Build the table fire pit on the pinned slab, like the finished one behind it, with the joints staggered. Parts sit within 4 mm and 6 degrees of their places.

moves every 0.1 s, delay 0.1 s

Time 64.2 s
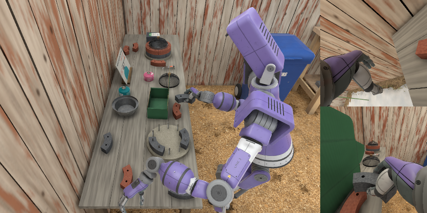C542 R547748542444579524510478597039t515518624i520573625m504572625r487568621e646732505 L472751363499591459592516535069t515495624i521411626m504411625r488411622e559700352

R496494445500507501500e484503495
R497496446500507500500e480503498
R497496445500506500500e477504489
R496496445500506500500e477504474
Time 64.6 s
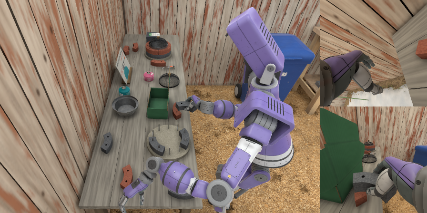C542 R547747523446579529519477596039t515518624i520573625m504572625r487568621e639733502 L472751363499591459592516535069t515495624i521411626m504411625r488411622e559700352

R493496446500507500500e475503465
R488496449499507500500e467501474
R481498459499506500500e460498488
R475499468500505500500e455495494
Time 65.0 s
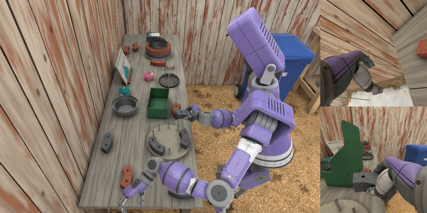C542 R542746502449579534528478593039t515518624i520573625m504572625r487568621e626734491 L472751362499591459592516535069t515495624i521411626m504411625r488411622e559700352

R470499478e455493500
R469500487e460492505
R472500495e468491507
R477499500e476492506
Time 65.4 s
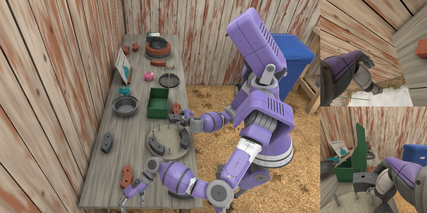C542 R529747496450579536531477592039t515518624i520573625m504572625r487568621e609730492 L471751363499591459592516535069t515495624i521411626m504411625r488411622e559700352

R484499501e483494505
R491500501e491497504
R496499501
hold
